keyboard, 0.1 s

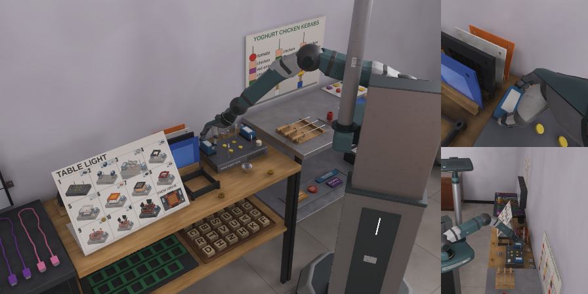R -87 954 1505, -29 89 -34, -59 12 80, 63, tips 16 5 124, 21 83 125, 5 83 124. Base. Camera 1033, -2 54 84, 100 3 0

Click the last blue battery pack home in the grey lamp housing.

> x15 middle 1 -1 -1
